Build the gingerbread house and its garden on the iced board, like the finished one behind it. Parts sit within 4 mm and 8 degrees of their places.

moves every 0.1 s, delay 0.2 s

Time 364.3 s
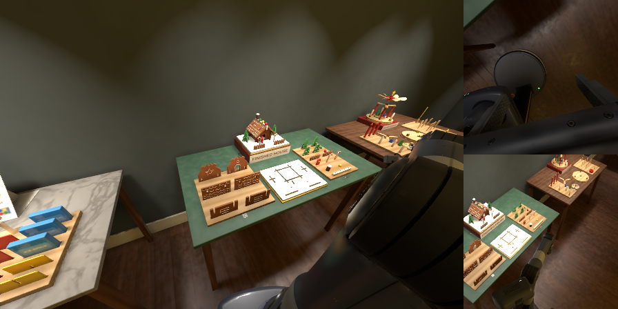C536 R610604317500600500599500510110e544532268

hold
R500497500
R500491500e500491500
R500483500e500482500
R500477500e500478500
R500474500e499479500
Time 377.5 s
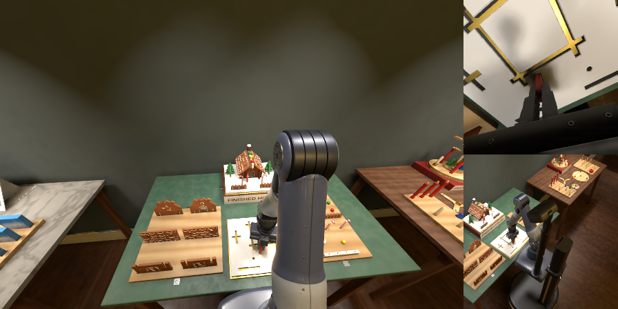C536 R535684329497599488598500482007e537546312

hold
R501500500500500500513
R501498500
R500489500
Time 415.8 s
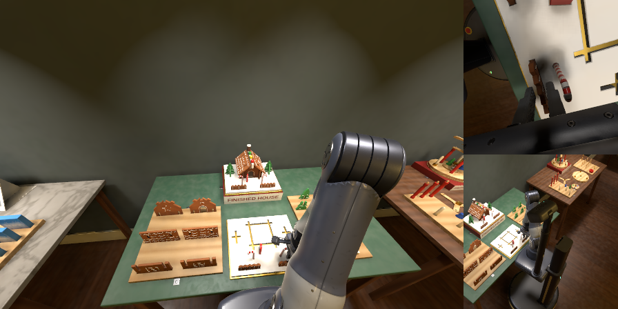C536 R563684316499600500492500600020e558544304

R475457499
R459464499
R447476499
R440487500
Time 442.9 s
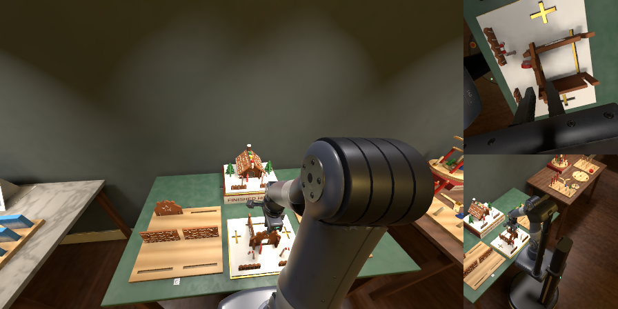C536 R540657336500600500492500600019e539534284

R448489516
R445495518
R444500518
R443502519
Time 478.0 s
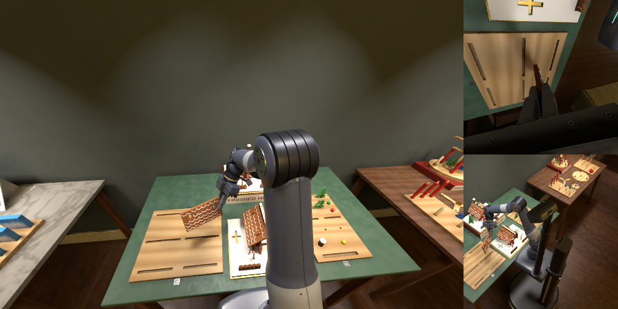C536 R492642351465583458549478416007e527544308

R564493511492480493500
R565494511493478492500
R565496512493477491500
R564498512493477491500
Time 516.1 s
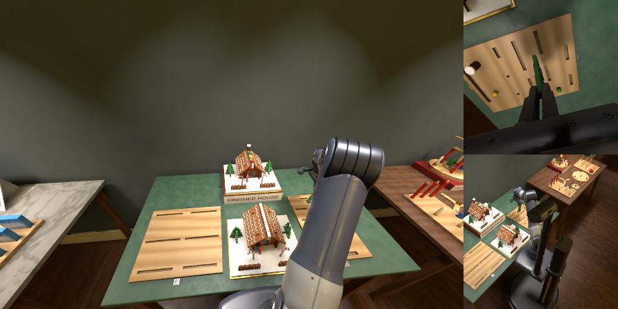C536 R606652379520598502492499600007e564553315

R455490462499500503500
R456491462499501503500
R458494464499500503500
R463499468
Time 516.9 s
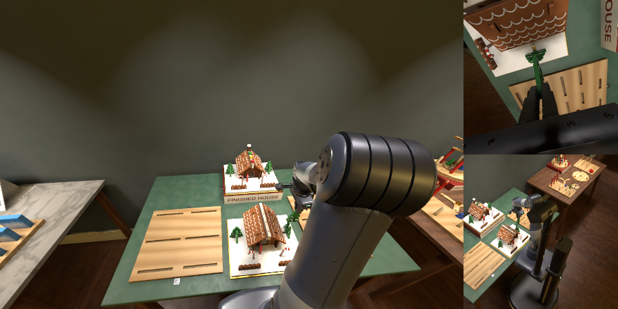C536 R573649350513599502492499600007e546536289

hold
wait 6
R501500500
hold
R500500500
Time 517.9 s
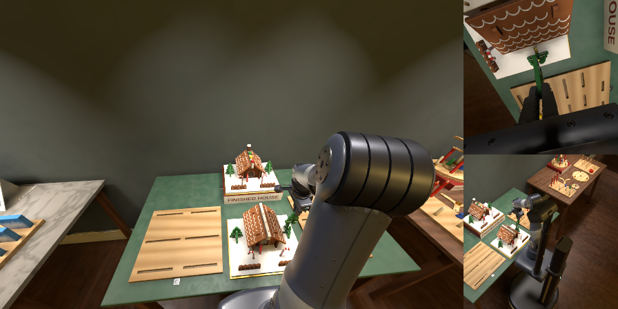C536 R572650350513599502492499600007e546536290

R500500500
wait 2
R500504499
R499509499
R499512499
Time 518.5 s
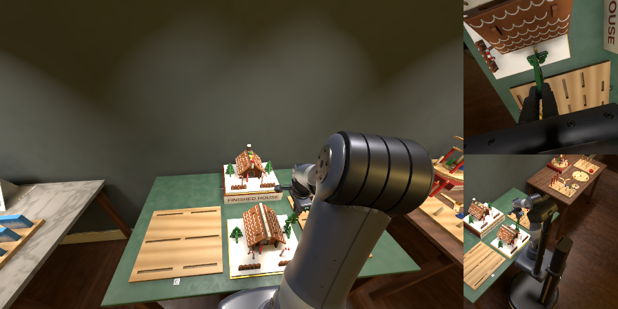C536 R573650350513599502492499600007e546536290

R500513500
R500517500
R500520500
R500519499
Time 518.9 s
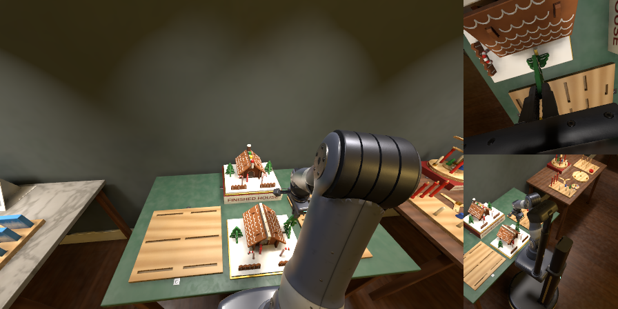C536 R572656350513599502492499600007e547537293

R500516499
R500516499
R499516500
R499513500
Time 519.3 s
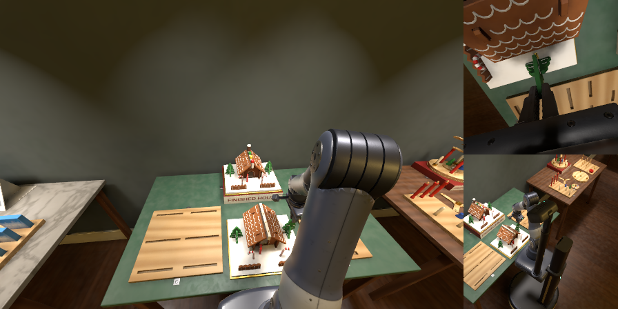C536 R572664350513599502492499600007e549540299

R500509499
R502505499
R502503500
R498503500500500496500
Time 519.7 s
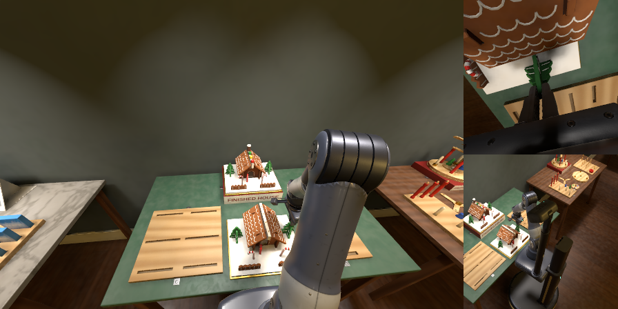C536 R572670350513599502492499600007e551542304

R495504499501500492500
R494505499501500492500
R495505500501500494500
R497503499
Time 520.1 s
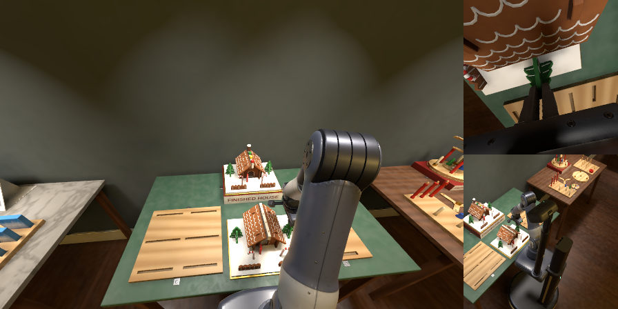C536 R571671350520598502492499600007e549543305

hold
hold
R500500500500500500512
R500498500
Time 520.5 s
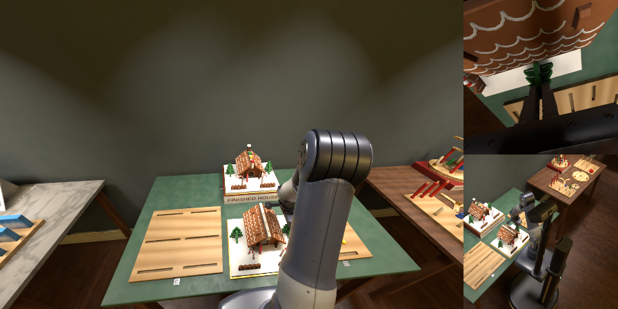C536 R570673350524597503492499600007e547543307

R500489500
R501479499500501500500
R504472497500504501500
R508471496500509502500
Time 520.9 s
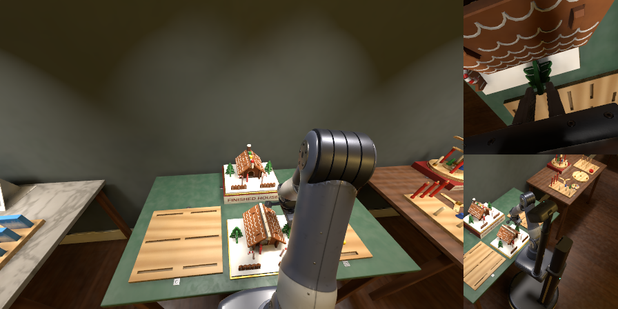C536 R570669350524597503492499600019e547543305

R514482493500517503500
R519495491500524504500
R522503491500527504500
R522505491501528504500
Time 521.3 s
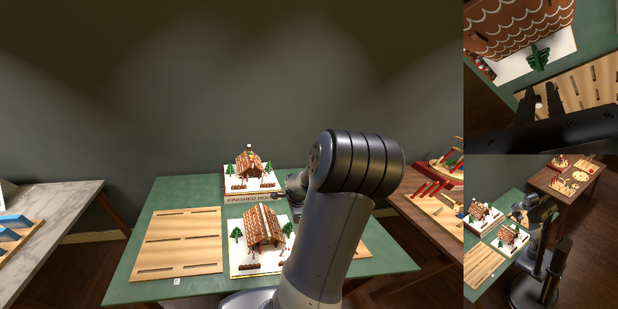C536 R574660348521598499512499599019e547539297

R521505491502528504500
R522505491502528503518
R522506491502527503500
R521506492502527503500
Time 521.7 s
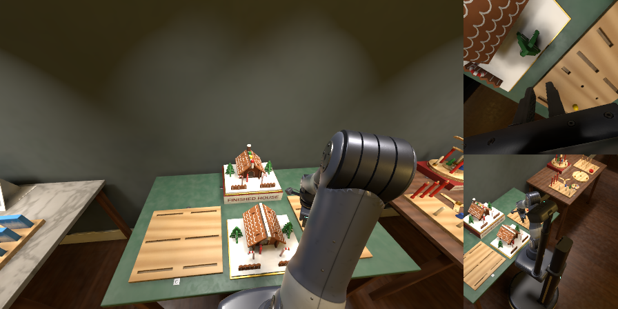C536 R584662344512599494552499585019e553540298

R522506492503527503500
R522506492504527503500
R522507492504528502500
R522509492503527501500
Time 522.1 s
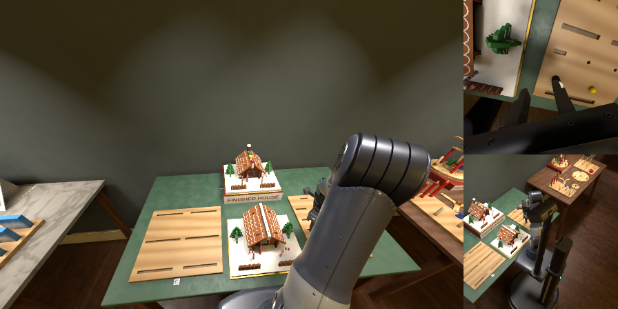C536 R594665340504600494583500556037e561542299

R521511493503525501500
R518513494504522501500
R512514496503515500500
R507514497501508500500
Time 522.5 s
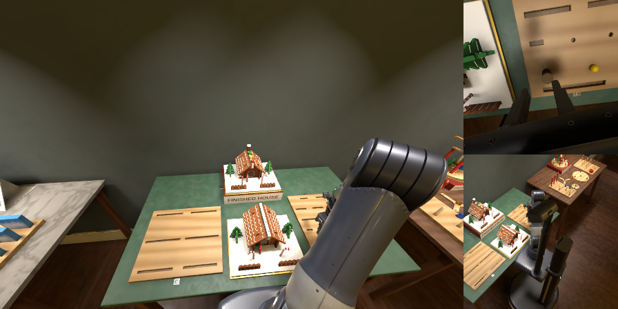C536 R603669337500600498598500519037e568545299

R502509499500503500500
hold
hold
hold
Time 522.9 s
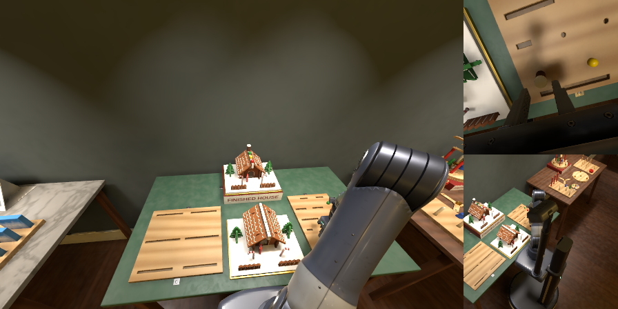C536 R606674337500600500600500508037e573548301

hold
R500508499
R500518499
R500523500
R500523500
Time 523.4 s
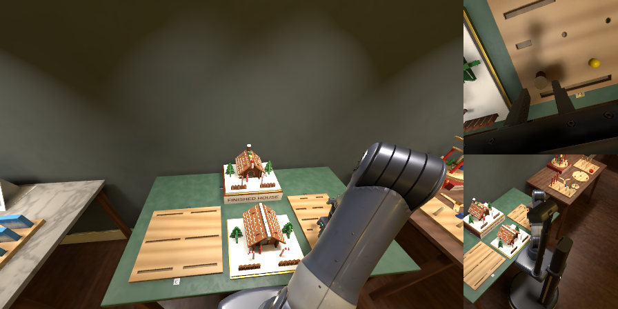C536 R606677337500600500600500508037e574548302

R500521499
R500517499501500499482
R500510499
R499502499500500500500
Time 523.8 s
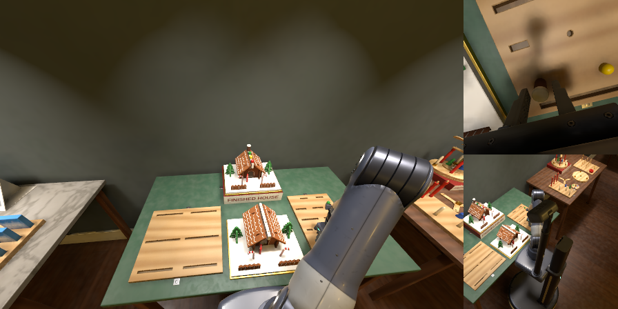C536 R606687337500600500600500508037e579554307

hold
hold
hold
R500498500
R499490500
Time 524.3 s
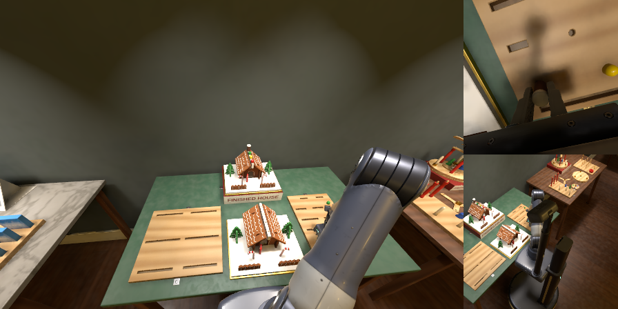C536 R606688337500600500600500508023e580556308

R497480501
R489469504
R479461507
R469461511
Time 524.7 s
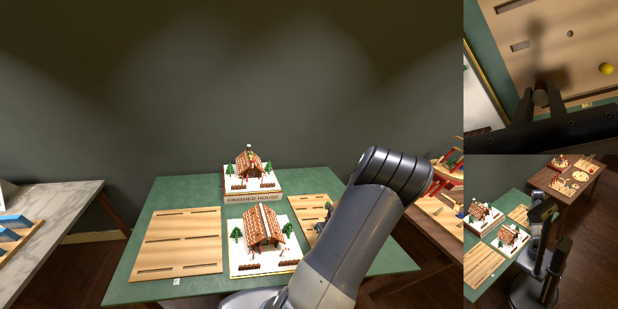C536 R605684337500600500600500508023e577553306

R461464515
R456468517
R454472518
R453475519
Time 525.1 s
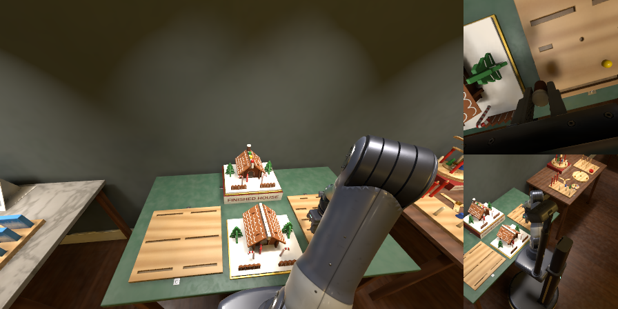C536 R592667342501600500600499508023e563543299

R452477520
R451478520
R451478520
R450480520
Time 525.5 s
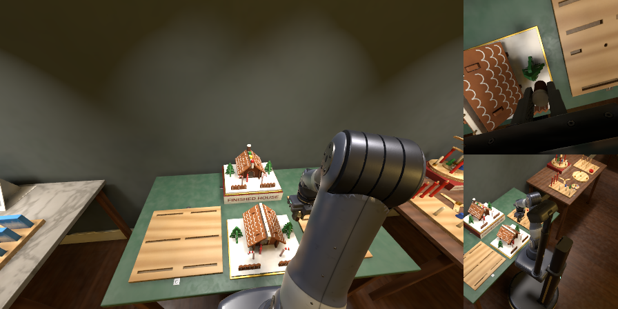C536 R572656349501600500600499508023e550538295

R451483520
R453490519
R460498517
R475508511
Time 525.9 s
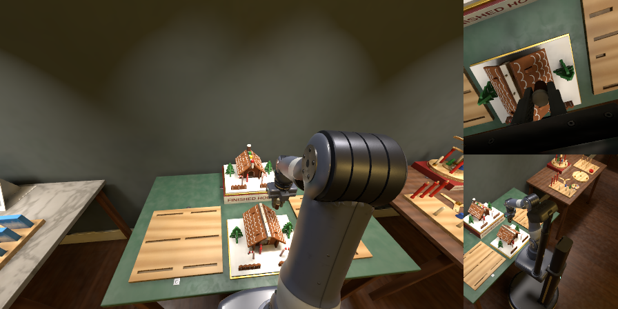C536 R550647358501600500600499508023e542537293

R488513505
R497509501
R500503500
hold
